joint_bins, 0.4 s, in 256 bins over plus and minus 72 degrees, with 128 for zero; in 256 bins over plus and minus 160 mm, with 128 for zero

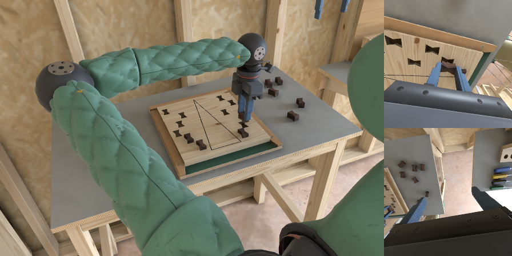R joints 134 64 -119 92 -72 101 -155, 743 -543 279, 0 0 -100, 0 -100 0, 110. L joints 103 18 -96 109 -77 89 -6, 624 -112 75, -4 8 -100, -99 10 5, 33. Torso joints 525. Camera -42 360 641, 73 -32 -61, -44 -90 -6

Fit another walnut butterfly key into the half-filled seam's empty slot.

128 128 128 128 128 128 128 255 128 128 127 128 128 127 128 54 128
